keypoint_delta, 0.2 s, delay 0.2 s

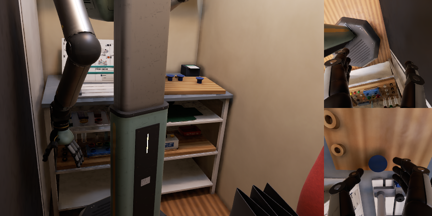R -82 400 1719, 1 100 1, 33 0 -94, 70, tips 0 -44 145, 23 43 146, 0 43 147, -23 43 146. L -380 631 984, -2 100 -2, -100 -2 5, 126, tips 0 76 145, 23 -74 147, 0 -74 147, -23 -74 147. Base. Camera 1301, 2 35 94, 100 -6 0

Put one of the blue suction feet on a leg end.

R502535501499500504502500495t500499500i500500500m500500500r500500500 L500500500500500501500500501 B500500500
